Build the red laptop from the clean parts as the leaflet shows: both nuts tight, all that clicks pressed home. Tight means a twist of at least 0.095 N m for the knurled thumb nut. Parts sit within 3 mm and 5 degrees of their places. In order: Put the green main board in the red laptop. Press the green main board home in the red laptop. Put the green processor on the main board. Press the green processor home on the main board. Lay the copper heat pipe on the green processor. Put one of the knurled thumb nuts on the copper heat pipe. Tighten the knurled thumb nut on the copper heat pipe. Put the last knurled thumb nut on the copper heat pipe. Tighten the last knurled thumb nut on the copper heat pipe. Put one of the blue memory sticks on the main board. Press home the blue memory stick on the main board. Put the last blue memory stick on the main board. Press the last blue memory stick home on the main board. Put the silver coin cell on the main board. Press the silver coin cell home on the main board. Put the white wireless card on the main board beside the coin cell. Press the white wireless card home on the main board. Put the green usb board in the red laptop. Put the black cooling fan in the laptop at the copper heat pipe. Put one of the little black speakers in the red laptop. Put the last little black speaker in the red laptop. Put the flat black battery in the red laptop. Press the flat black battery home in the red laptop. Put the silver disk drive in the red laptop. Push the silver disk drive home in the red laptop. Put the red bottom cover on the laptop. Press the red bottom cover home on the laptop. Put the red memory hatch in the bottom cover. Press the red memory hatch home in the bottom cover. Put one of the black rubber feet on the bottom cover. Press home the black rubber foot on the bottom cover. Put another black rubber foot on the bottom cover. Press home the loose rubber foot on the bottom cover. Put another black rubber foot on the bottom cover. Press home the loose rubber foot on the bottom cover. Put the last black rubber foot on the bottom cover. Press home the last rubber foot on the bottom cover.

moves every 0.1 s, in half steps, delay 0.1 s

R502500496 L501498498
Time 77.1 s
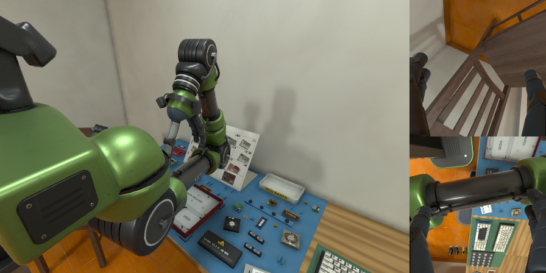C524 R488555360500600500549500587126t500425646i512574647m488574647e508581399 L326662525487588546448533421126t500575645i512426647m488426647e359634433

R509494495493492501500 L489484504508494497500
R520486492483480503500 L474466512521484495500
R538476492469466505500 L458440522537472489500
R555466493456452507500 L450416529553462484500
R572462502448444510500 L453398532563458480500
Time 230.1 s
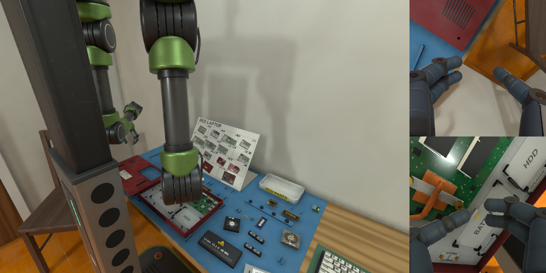C524 R469645428501593463501463407016t500483629i512516630m488516631e485574349 L378632529500600500402500520042t500530646i512471646m488471647e397578439

hold
R500514500
R500526500
R500534500
R498532499500508500500
R494522499500550500500
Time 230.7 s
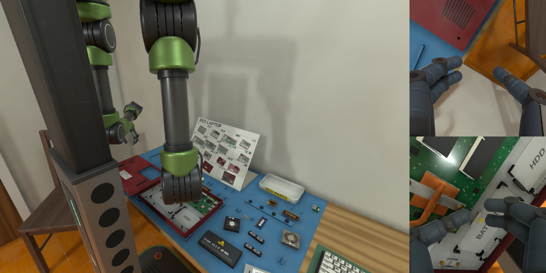C524 R469650429500593463500463407015t500484628i512516630m488516631e485574350 L378632529500600500402500520042t500530646i512471646m488471647e397578439

R487514500500596500500
R484510501500634500500t500497503
R482508505498650499500t500495504
R484508510498656499500t500494505
R487508513498658499500t500494506
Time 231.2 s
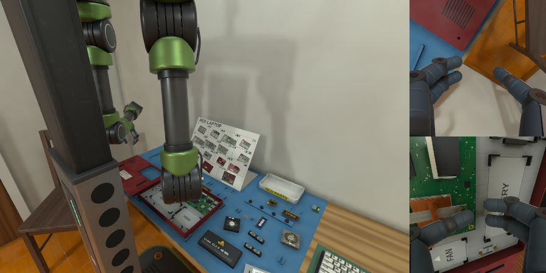C524 R465650431470593478425463445013t500486626i512516630m488516631e485575350 L378632529500600500402500520042t500530646i512471646m488471647e397578439

R490508515500658500500t500493506
R494508517500660500500t500492507
R497510519498658499500
R502510519497658501500t500491507
R507510517497658501500t500491507
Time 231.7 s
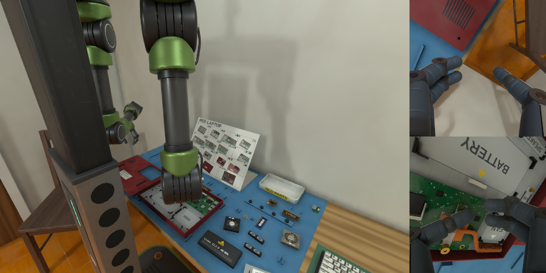C524 R465650435465593514413463533013t500486627i512516630m488516631e485575350 L378632529500600500402500520042t500530646i512471646m488471647e397578439

R511512514499658502500t500490507
R514512512499658502500t500490507
R518512509499658502500t500489507
R520512505499660502500t500489508
R520512501499660502500t500488508
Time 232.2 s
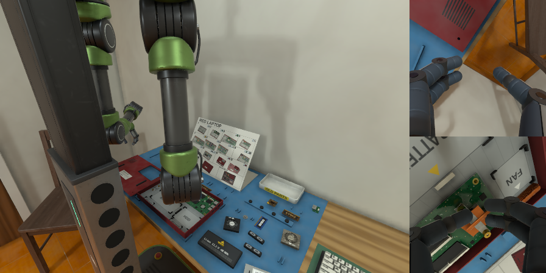C524 R468650438497593538491462592014t500485628i512516630m488516631e485575350 L378632529500600500402500520042t500530646i512471646m488471647e397578439

R521512495499660502500
R518514491499658502500t500488508
R516514486499658502500t500487508
R513514482500658500500
R510514480500660500500t500486508
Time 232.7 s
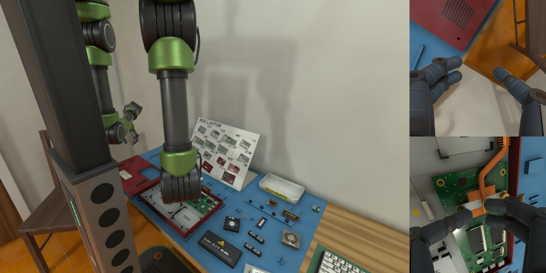C524 R473650435534593516583463540014t500485629i512516630m488516631e485575351 L378632529500600500402500520042t500530646i512471646m488471647e397578439

R504514478500660500500
R501514476502660501500t500485508
R496514476502660501500
R491514478500658500500t500484508
R487510480500650500500t500483508
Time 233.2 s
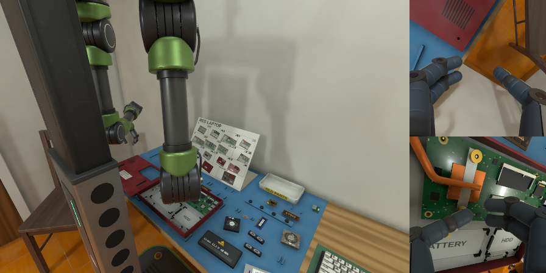C524 R473650431531593480579463451014t500485629i512516630m488516631e484575350 L378632529500600500402500520042t500530646i512471646m488471647e397578439

R489492486501610498500
R493474492501554498500t500482508
R500472500501476498500
R507478508501412498500t500487504
R509490513500370500500t500495500
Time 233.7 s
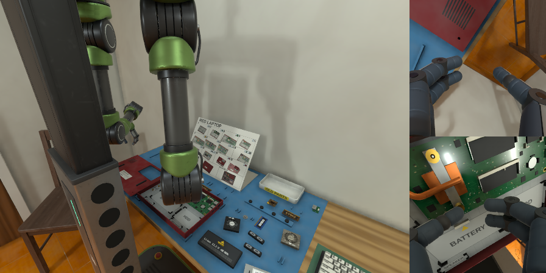C524 R472646430526593473563463432029t500470636i512516630m488516631e485574349 L378632529500600500402500520042t500530646i512471646m488471647e397578439

R507496517500352500500t500507496
R504498520500344500500t500513494
R500500522500342500500t500512495
R494500521499342502500t500508497
R490500520499344502500
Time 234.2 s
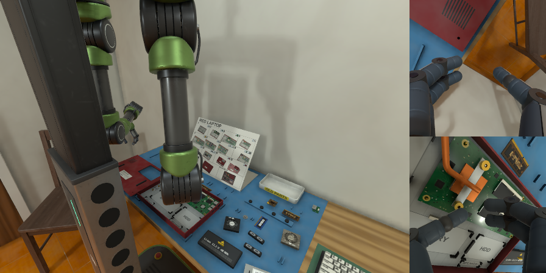C524 R474645434537593510589462524018t500481630i512516630m488516631e485574349 L378632529500600500402500520042t500530646i512471646m488471647e397578439

R485500517499344502500
R482500514499344502500
R479500510500342500500
R478500505500342500500
R478500500498342499500
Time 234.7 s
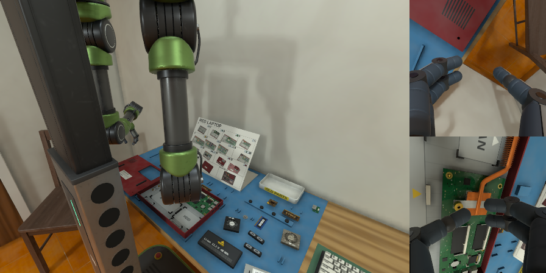C524 R470645438507592537519462590016t500483630i512516630m488516631e485574349 L378632529500600500402500520042t500530646i512471646m488471647e397578439

R477500493498344499500
R478500489498344499500
R480500486498344499500
R485500481498342499500
R488500479500342500500
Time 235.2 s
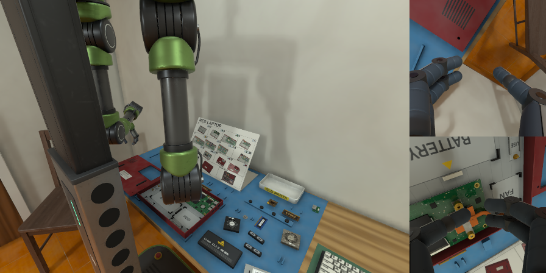C524 R465645436468593520422462550016t500483630i512516630m488516631e485575350 L378632529500600500402500520042t500530646i512471646m488471647e397578439

R494500477500342500500
R498500477501342498500
R505500476501342498500
R509500478501342498500
R512500479501344498500
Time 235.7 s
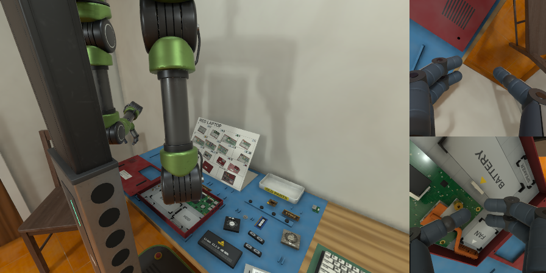C524 R464646431468592480421462452016t500483630i512516630m488516631e485575350 L378632529500600500402500520042t500530646i512471646m488471647e397578439

R515500483501344498500
R520502487502344501500
R520504492502352501500
R517504497503392499500
R510504498503440499500
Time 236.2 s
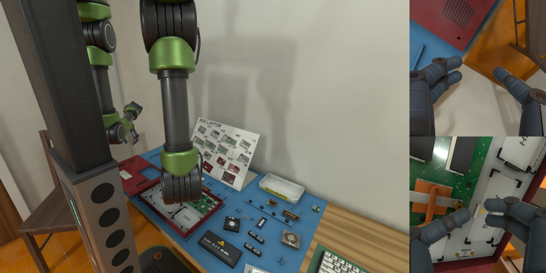C524 R468646428496593462491462408016t500483630i512516630m488516631e485574349 L378632529500600500402500520042t500530646i512471646m488471647e397578439

hold
hold
R501500498500498500500
hold
hold
hold
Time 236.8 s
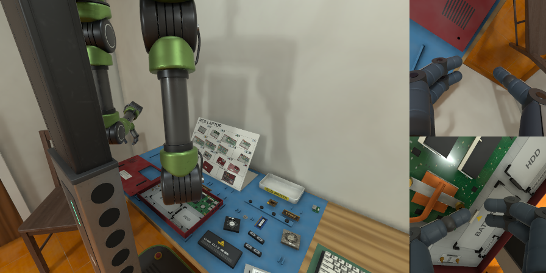C524 R469646428501593463501463407016t500483630i512516630m488516631e485574349 L378632529500600500402500520042t500530646i512471646m488471647e397578439

R498508499
R499518497
R501528498
R498528499500508500500
R493520501500550500500
R487514500500596500500t500498501
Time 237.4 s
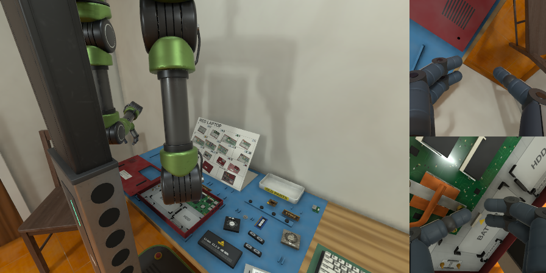C524 R469650429498593463494463407013t500486628i512516630m488516631e485575350 L378632529500600500402500520042t500530646i512471646m488471647e397578439

R484510501500634500500t500496502
R482508505500650500500t500495503
R482508509500656500500t500494504
R485508513498658499500t500494505
R489508517498658499500t500493505
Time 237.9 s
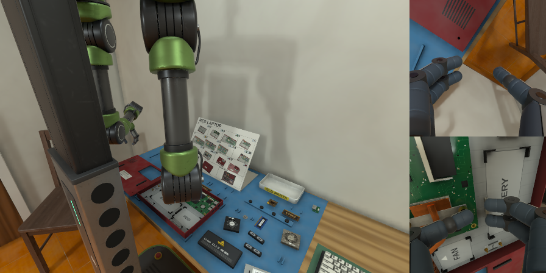C524 R465650431467593482419463454013t500486627i512516630m488516631e485575350 L378632529500600500402500520042t500530646i512471646m488471647e397578439

R493510519498658499500t500493506
R499510520498658499500t500492506
R504510520500658500500t500492507
R507510517499658502500t500491507
R513510515499658502500
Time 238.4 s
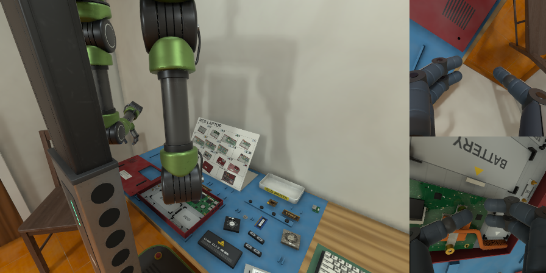C524 R465650435467593518418463543014t500485627i512516630m488516631e485575350 L378632529500600500402500520042t500530646i512471646m488471647e397578439

R516512512497658501500t500491507
R518512509497660501500t500490507
R520512505499660502500
R521512499499658502500t500490508
R521512495499658502500t500489508
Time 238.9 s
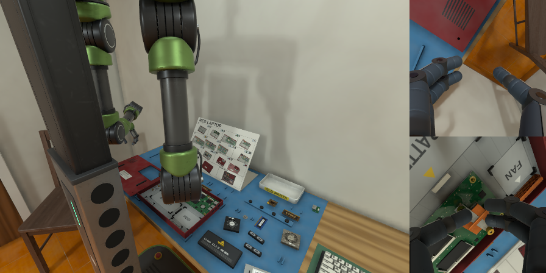C524 R469650438501593538502462593014t500485628i512516630m488516631e485575351 L378632529500600500402500520042t500530646i512471646m488471647e397578439

R519512489499658502500
R516514486500660500500t500488507
R513514482500660500500t500488507
R510514480500660500500
R506514479502660501500t500487507
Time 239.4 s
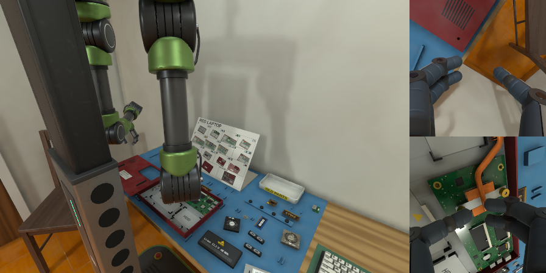C524 R473650435534593516584463540014t500485629i512516630m488516631e484575351 L378632529500600500402500520042t500530646i512471646m488471647e397578439

R501514476502658501500
R496514476502658501500t500486508
R491514478500658500500
R487510480500652500500t500485508
R489492486500610500500t500484508
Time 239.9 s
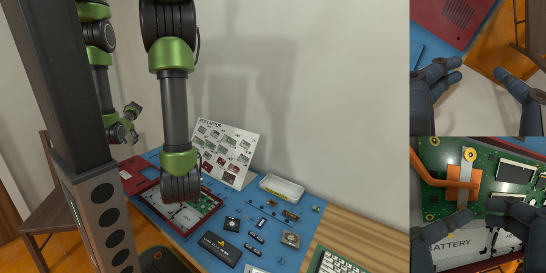C524 R473650431529593477574463443014t500485629i512516630m488516631e484575350 L378632529500600500402500520042t500530646i512471646m488471647e397578439

R493472492501554498500
R500470500501476498500t500484506
R507478508501412498500
R510490512498370499500t500500499
R510496516500352500500t500510495
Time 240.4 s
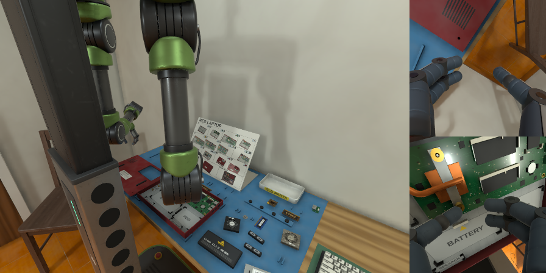C524 R473646430531593478575463446029t500470636i512516630m488516631e485574349 L378632529500600500402500520042t500530646i512471646m488471647e397578439

R504500520500346500500t500512494
R500500522501342503500t500509495
R494500521499342502500
R490500520499342502500t500502499
R485500517500344500500
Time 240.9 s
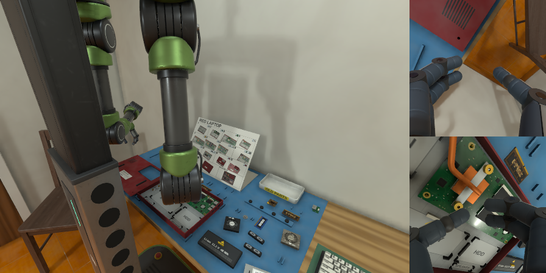C524 R474646435533593517582462543017t500482630i512516630m488516631e485574349 L378632529500600500402500520042t500530646i512471646m488471647e397578439

R482500514500344500500
R479500510499344502500
R478500505499342502500
R476500499498342499500
R476500495498342499500
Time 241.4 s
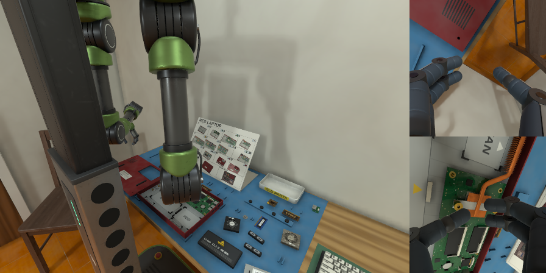C524 R470646438503593538509462592016t500482630i512516630m488516631e485574350 L378632529500600500402500520042t500530646i512471646m488471647e397578439

R478500489498344499500
R480500486498344499500
R485500481500344500500
R488500479500342500500
R494500477500342500500
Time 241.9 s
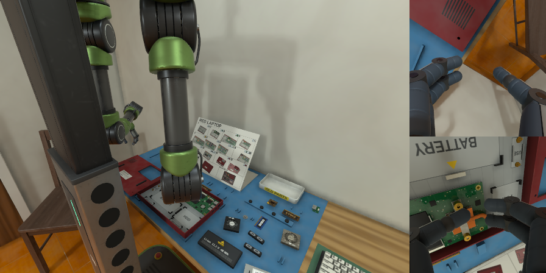C524 R464646436466592516417462541016t500482630i512516630m488516631e485575350 L378632529500600500402500520042t500530646i512471646m488471647e397578439

R499500475501342498500
R505500476501342498500
R509500478501342498500
R512500479501344498500
R515500483501344498500
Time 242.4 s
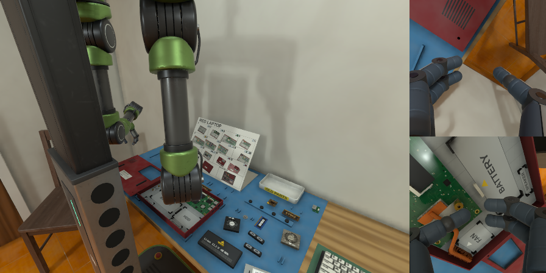C524 R465646430470593476427462443016t500482630i512516630m488516631e485575350 L378632529500600500402500520042t500530646i512471646m488471647e397578439

R520502487503344499500
R521504493502350501500
R517504497502392501500
R510504498502440501500
hold
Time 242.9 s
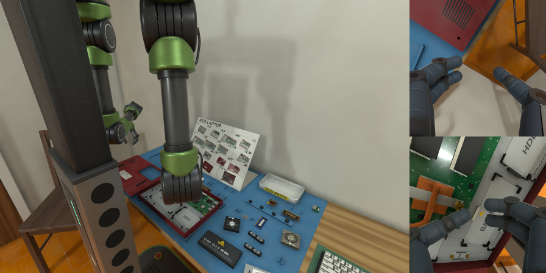C524 R469646429499593463498463407016t500482630i512516630m488516631e485574349 L378632529500600500402500520042t500530646i512471646m488471647e397578439

R501500498
hold
hold
R501510498
R499522497
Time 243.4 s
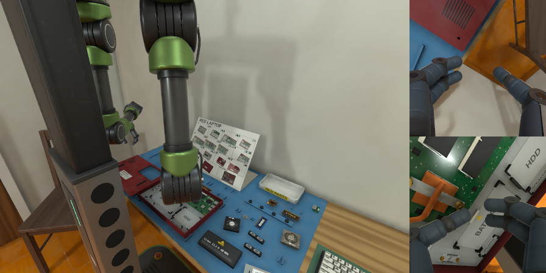C524 R469647429500593463501463407016t500482630i512516630m488516631e485574349 L378632529500600500402500520042t500530646i512471646m488471647e397578439

R499528497
R498528499501508498500
R494520499500548500500
R487514500500596500500
R484510501498632499500t500497503
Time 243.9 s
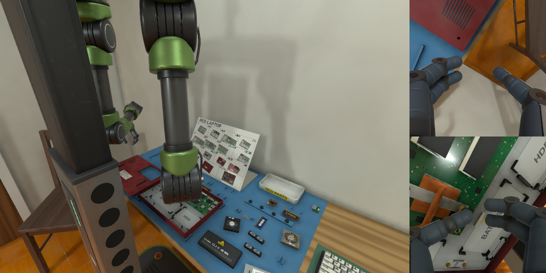C524 R468650429492593464481463409013t500486627i512516630m488516631e485575350 L378632529500600500402500520042t500530646i512471646m488471647e397578439

R482510505498650499500t500496504
R484508510498656499500t500495505
R485508513500658500500t500494505
R490508515498660499500t500493506
R494510517498660499500t500492506
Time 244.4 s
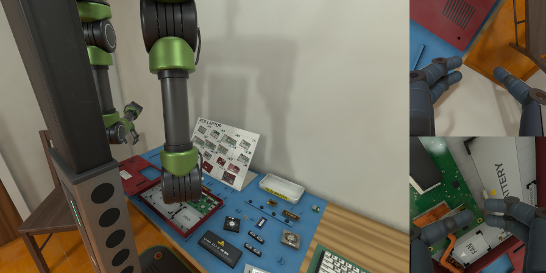C524 R465650432464593490411462473013t500486627i512516630m488516631e485575350 L378632529500600500402500520042t500530646i512471646m488471647e397578439

R497510519498660499500t500492506
R502510519498658499500t500491506
R507510517498658499500t500491507
R513512515497658501500t500491507
R515512510499658502500t500490507
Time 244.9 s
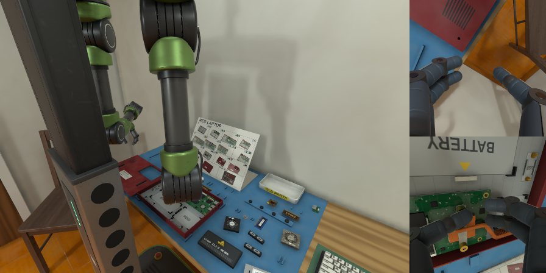C524 R466650437475593528436463567014t500485628i512516630m488516631e485575351 L378632529500600500402500520042t500530646i512471646m488471647e397578439

R519512507499658502500t500490507
R519512503499658502500
R521512499499658502500t500489508
R521512495499660502500
R519514489499660502500t500488508
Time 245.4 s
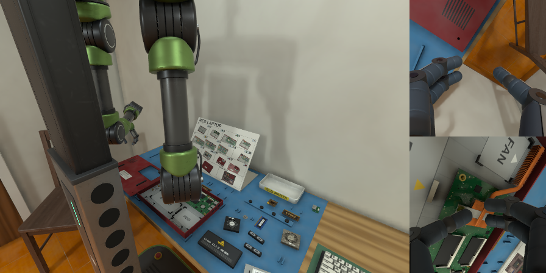C524 R471650438517593534541462583014t500485629i512516630m488516631e485575351 L378632529500600500402500520042t500530646i512471646m488471647e397578439

R516514486500660500500
R514514480500660500500
R511514478500660500500t500487508
R505514476502660501500t500486508
R501514476502658501500
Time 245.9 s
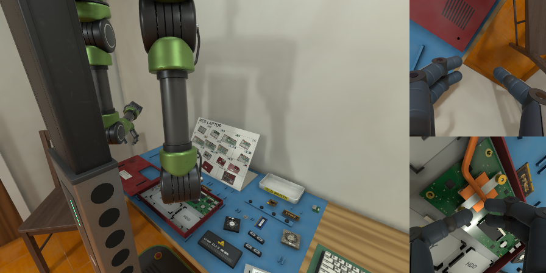C524 R474650434537593504592463510014t500485629i512516630m488516631e484575351 L378632529500600500402500520042t500530646i512471646m488471647e397578439

R496514476502658501500t500485508
R491514478500658500500t500484508
R487510480500652500500
R489492486500610500500t500483508
R493474492501554498500t500482507
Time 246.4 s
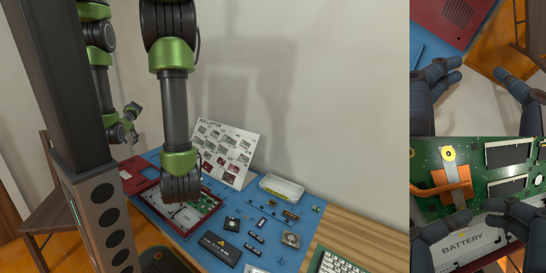C524 R472650430522593470556463426014t500484630i512516630m488516631e485575350 L378632529500600500402500520042t500530646i512471646m488471647e397578439

R500472500501476498500
R505478507501412498500
R510490512498370499500t500496501
R507494517500352500500t500509496
R504498520500346500500t500513494
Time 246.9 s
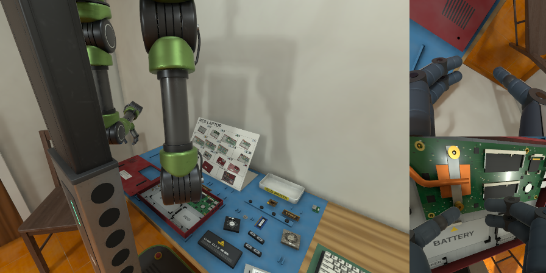C524 R473646431535593485585462463028t500471635i512516630m488516631e485574349 L378632529500600500402500520042t500530646i512471646m488471647e397578439

R501500521499344502500t500512495
R495500520499342502500t500507497
R490500520499342502500
R485500517499342502500
R481500515499342502500
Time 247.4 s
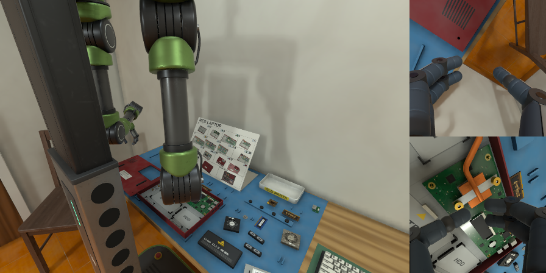C524 R473646436529593524571462560016t500483630i512516630m488516631e485574349 L378632529500600500402500520042t500530646i512471646m488471647e397578439

R479500510499344502500
R478500505500344500500
R478500500500344500500
R478500496500342500500
R478500489498342499500
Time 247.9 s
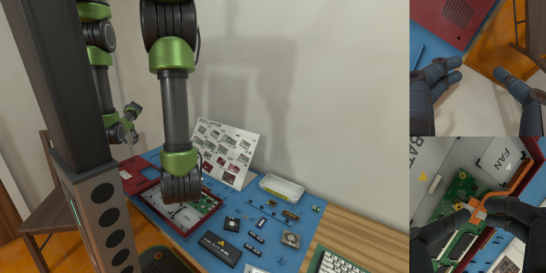C524 R468646438491592537479462590016t500483630i512516630m488516631e485575350 L378632529500600500402500520042t500530646i512471646m488471647e397578439

R480500486498342499500
R485500481498344499500
R488500479500344500500
R494500477501342498500
R499500475501342498500
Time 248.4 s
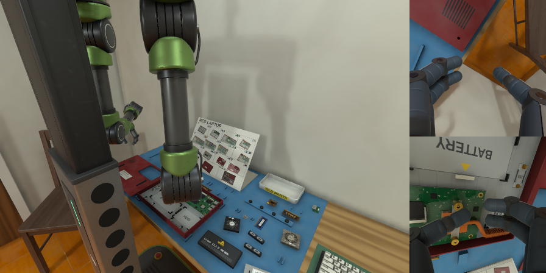C524 R464646434462592504408462511016t500483630i512516630m488516631e485575350 L378632529500600500402500520042t500530646i512471646m488471647e397578439

R503500475501342498500
R509500478501344498500
R512500479501344498500
R517500484501344498500
R520502487500342500500
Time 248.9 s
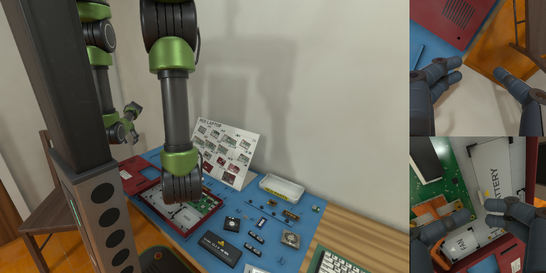C524 R465646429476593471441462429016t500483630i512516630m488516631e485574350 L378632529500600500402500520042t500530646i512471646m488471647e397578439

R520504492502350501500
R515504496503392499500
R510504498503440499500
hold
hold
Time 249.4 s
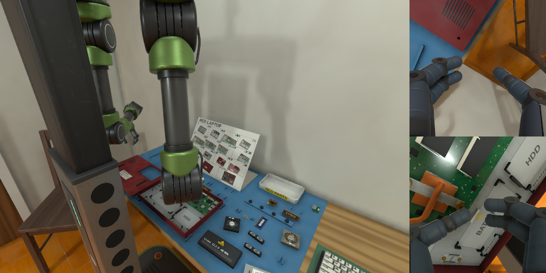C524 R469647428501593463500463407016t500483630i512516630m488516631e485574349 L378632529500600500402500520042t500530646i512471646m488471647e397578439

hold
hold
R501510498
R501520498
R501528498
R498528499500508500500
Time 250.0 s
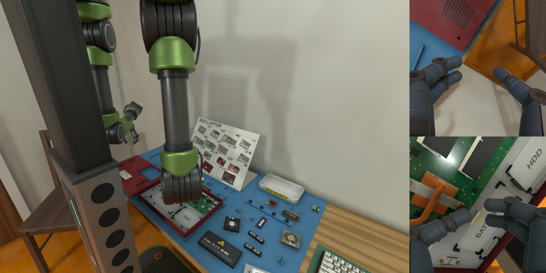C524 R469649428501593463501463407016t500483630i512516630m488516631e485574350 L378632529500600500402500520042t500530646i512471646m488471647e397578439

R493520501500548500500
R487514500500596500500t500498501
R484510501500634500500t500496503
R482508505500650500500t500495504
R482508509500656500500t500494505
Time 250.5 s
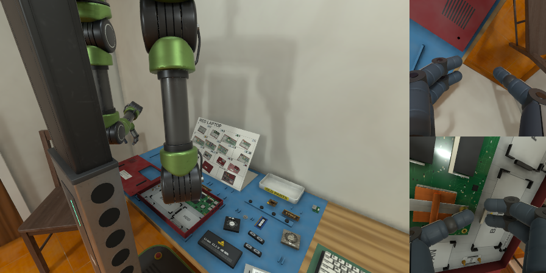C524 R467651429482593468455463419012t500487626i512516630m488516631e485575350 L378632529500600500402500520042t500530646i512471646m488471647e397578439

R485508513500658500500t500493505
R490508515498658499500t500492506
R494508517498658499500t500492506
R499510520497658501500t500491506
R504510520497660501500t500491507
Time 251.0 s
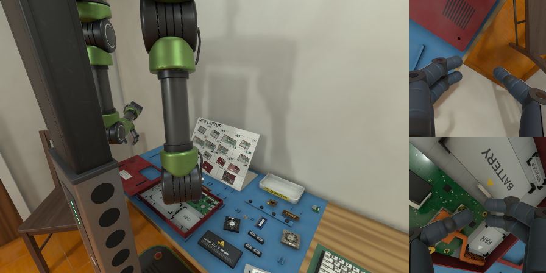C524 R464651433463593502407463503013t500486627i512516630m488516631e485575350 L378632529500600500402500520042t500530646i512471646m488471647e397578439

R509510518497660501500t500490507
R513510515498658499500
R516512512498658499500t500489507
R518512509500658500500t500489507
R521512503499658502500t500489508
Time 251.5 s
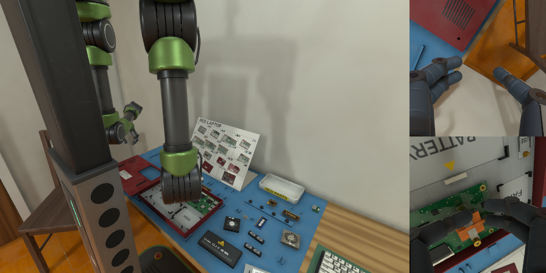C524 R467650437485593534462463584014t500485628i512516630m488516631e485575351 L378632529500600500402500520042t500530646i512471646m488471647e397578439

R522512500499658502500t500488508
R521512495499658502500
R521514490499660502500t500488508
R519514485500660500500t500488508
R516514481500660500500t500487508
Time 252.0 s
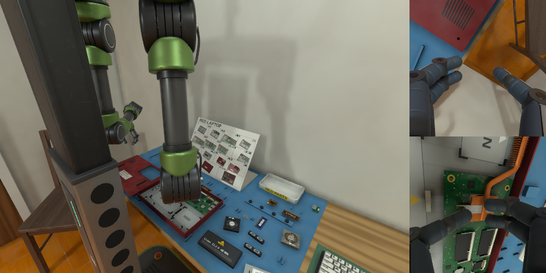C524 R472650437527593526566463565015t500484629i512516630m488516631e484575351 L378632529500600500402500520042t500530646i512471646m488471647e397578439

R511514478500658500500
R507516477502658501500
R501516476502658501500t500486507
R496516476500660500500
R492514476500660500500
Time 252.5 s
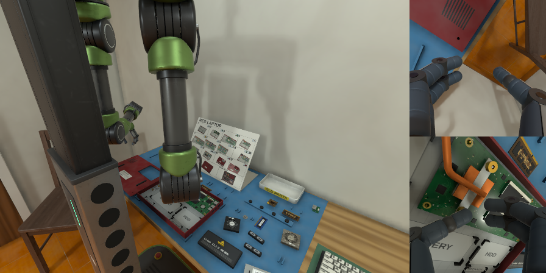C524 R474650433536593492591463480014t500485629i512516630m488516631e484575350 L378632529500600500402500520042t500530646i512471646m488471647e397578439

R488510479500652500500t500485508
R489492486501610498500t500484508
R493474492501554498500
R500472500501476498500t500484506
R507478508501412498500t500489504
